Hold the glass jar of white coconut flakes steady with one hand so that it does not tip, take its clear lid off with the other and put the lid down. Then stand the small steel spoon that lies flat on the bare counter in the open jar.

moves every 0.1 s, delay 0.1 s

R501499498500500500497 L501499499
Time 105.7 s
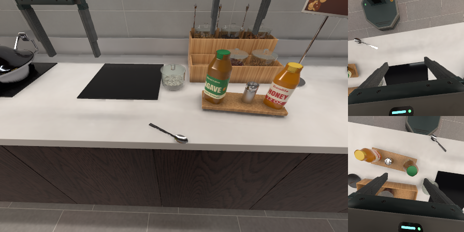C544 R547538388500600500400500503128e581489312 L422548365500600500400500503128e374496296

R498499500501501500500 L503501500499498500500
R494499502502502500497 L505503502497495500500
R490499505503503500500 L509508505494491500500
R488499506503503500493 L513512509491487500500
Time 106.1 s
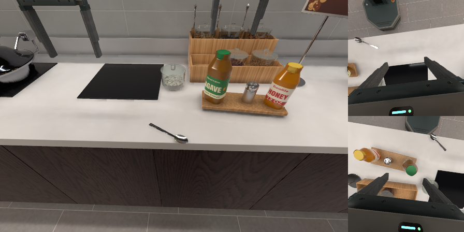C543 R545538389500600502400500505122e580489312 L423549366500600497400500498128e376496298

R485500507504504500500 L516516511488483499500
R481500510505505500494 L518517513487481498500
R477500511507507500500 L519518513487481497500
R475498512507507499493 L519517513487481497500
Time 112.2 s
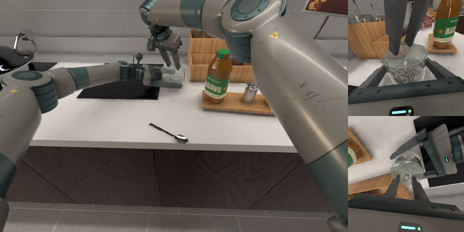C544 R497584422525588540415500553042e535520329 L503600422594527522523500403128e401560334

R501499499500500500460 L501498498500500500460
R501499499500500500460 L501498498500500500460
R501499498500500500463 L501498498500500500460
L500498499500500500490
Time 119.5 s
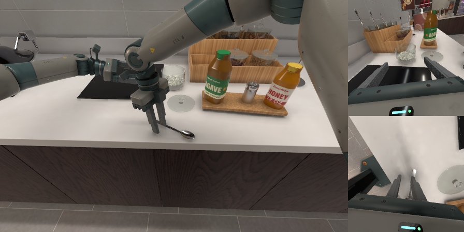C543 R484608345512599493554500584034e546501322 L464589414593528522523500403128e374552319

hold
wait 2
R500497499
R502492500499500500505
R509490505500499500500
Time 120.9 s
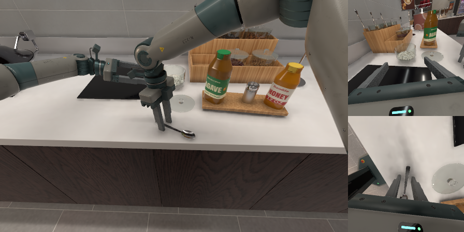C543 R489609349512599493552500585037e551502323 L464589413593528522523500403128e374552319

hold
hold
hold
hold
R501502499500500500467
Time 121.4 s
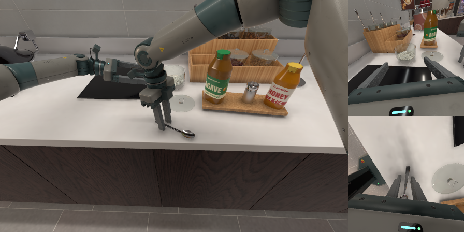C543 R489609349512599493552500585033e551502324 L464589414593528522523500403128e374552319

hold
hold
hold
R501497498
R500488498
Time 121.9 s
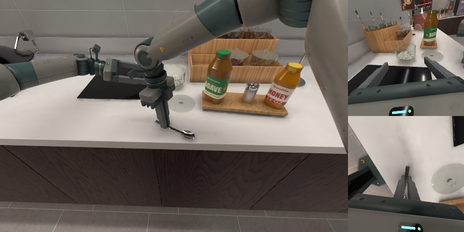C544 R489609349512599493552500585010e551502323 L464589413593528522523500403128e374552319

R500474502501499501500
R499459509502499502500
R498452520504498504500e507484491
R495452533506497506500
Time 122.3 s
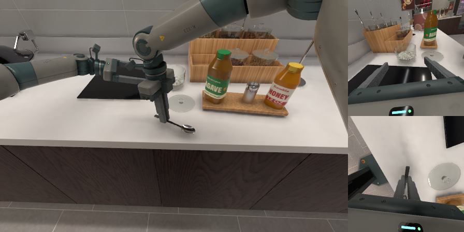C544 R489598352510599495551499586010e554498321 L464589413593528522523500403128e374552319

R493454544509496508500
R491457551510495510500
R492458554511495511500
R492459554511494511500
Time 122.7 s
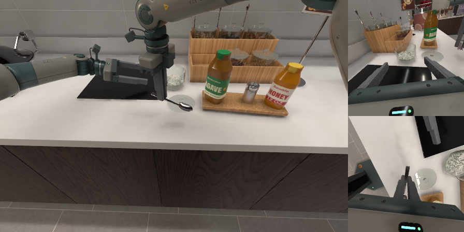C544 R486583368499600505546496588010e557496320 L464589413593528522523500403128e374552319

R491461555511495512500
R490463557511495512500
R490467560512495513500e499515509
R490471562512495514500e496519512
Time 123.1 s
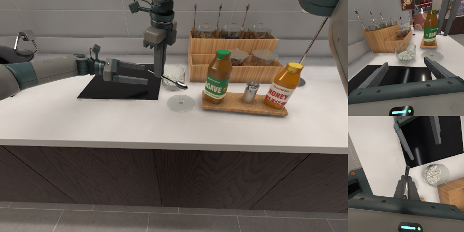C544 R482570388485597517542491590010e558499322 L464589413593528522523500403128e374552319

R489475563512495515500
R488480564512496515500
R489486564511496515500
R489491561511496515500
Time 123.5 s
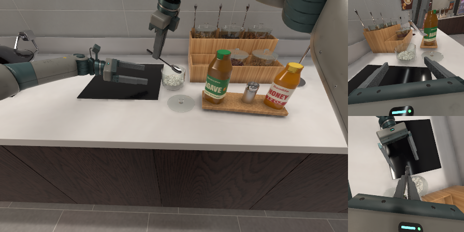C544 R478563410468591527539486591010e556508326 L464589413593528522523500403128e374552319

R491495552509497513500
R493498540508498510500
R495499525505499507500
R497499511
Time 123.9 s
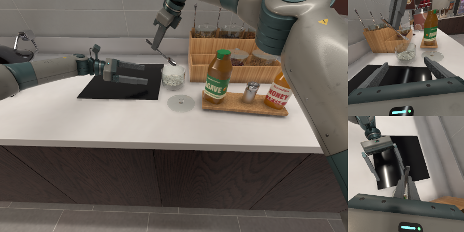C544 R475562425455583533537484591010e550518330 L464589413593528522523500403128e374552319

hold
hold
R501499498
hold
hold
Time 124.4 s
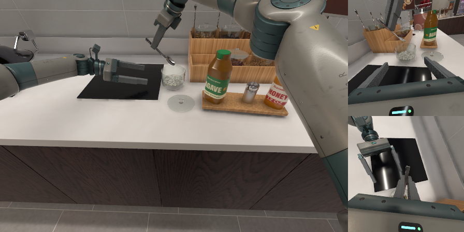C544 R475562427454582534538483591010e549519331 L464589413593528522523500403128e374552319

hold
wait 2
R501498496
hold
hold
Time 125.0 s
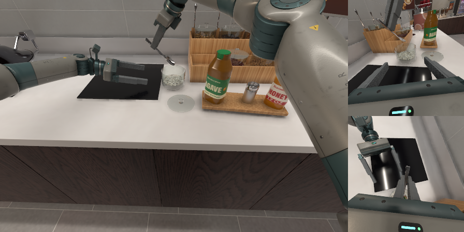C544 R475562426454582534538483591010e550519330 L464589413593528522523500403128e374552319

hold
hold
R501507498
R501517498
R502530498
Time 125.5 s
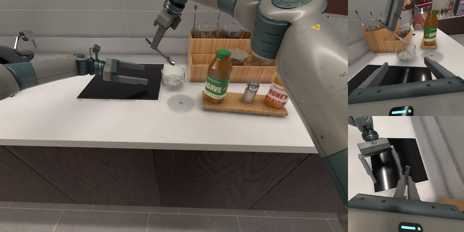C544 R475564426454582534538483591010e550520331 L464589413593528522523500403128e374552319

R503536498
R505537497
R507532496
R510524495
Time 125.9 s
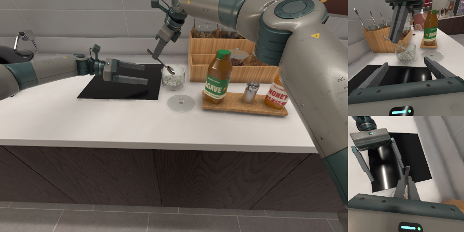C544 R475576426454582534538483591010e556524332 L464589413593528522523500403128e374552319

R512517495500500499500
R511511496499500497500
R509507496499500496500
R507504497499500495500
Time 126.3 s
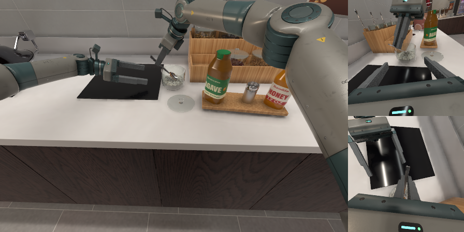C544 R479582425456583533537483591010e559525333 L464589413593528522523500403128e374552319

R507503497499500495500
hold
hold
R502499498
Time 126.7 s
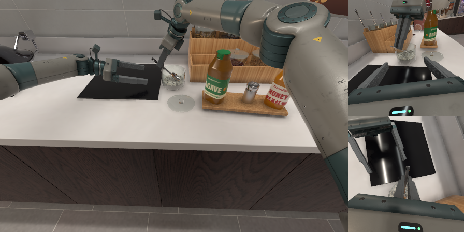C544 R480583425460586533537482591010e557525333 L464589413593528522523500403128e374552319

hold
hold
R501499498500500500535
hold
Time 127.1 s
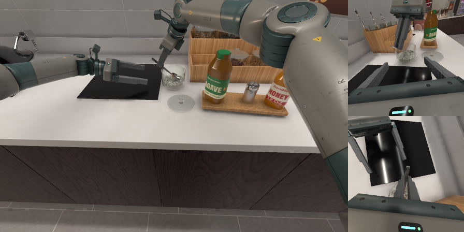C544 R480583425460586533537482591012e557525333 L464589413593528522523500403128e374552319

hold
hold
R502496498
R502489498
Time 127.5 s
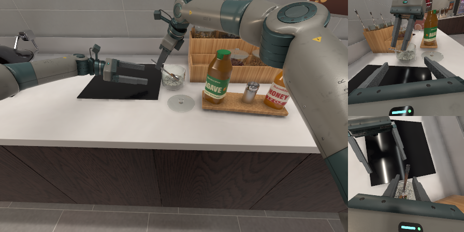C544 R480583425460586532536482591045e557525333 L464589413593528522523500403128e374552319

R504477498
R505462497e491485495
R506451497
R506446496
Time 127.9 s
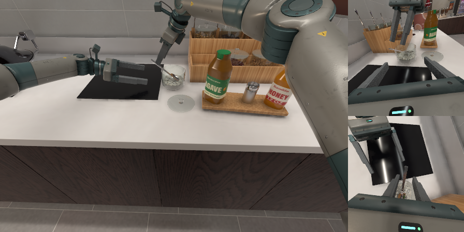C544 R481572425460586533537482591045e556519331 L464589413593528522523500403128e374552319

R506449496
R505459497
R505471497
R503484498
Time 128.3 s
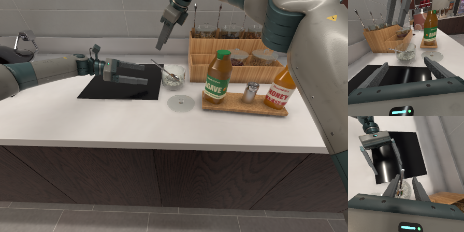C544 R483558424460586532536482591045e553514329 L464589413593528522523500403128e374552319

R502493498
hold
hold
hold
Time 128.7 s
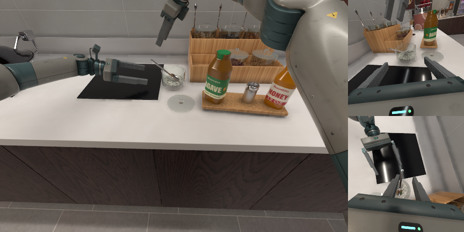C544 R483556424460586532536482591045e552514329 L464589413593528522523500403128e374552319

hold
hold
hold
hold
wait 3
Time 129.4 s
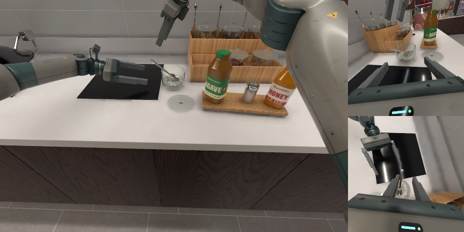C544 R483556424460586532536482591045e552514329 L464589413593528522523500403128e374552319

hold
hold
hold
hold
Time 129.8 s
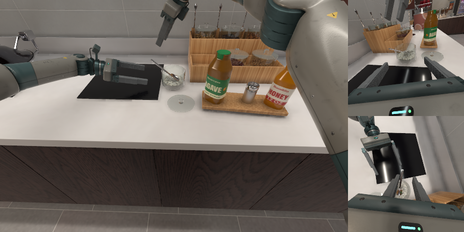C544 R483556424460586532536482591045e552514329 L464589413593528522523500403128e374552319

hold
hold
hold
hold
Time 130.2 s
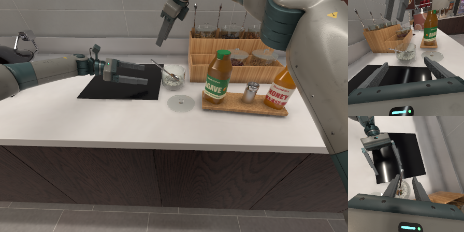C544 R483556424460586532536482591045e552514329 L464589413593528522523500403128e374552319

done
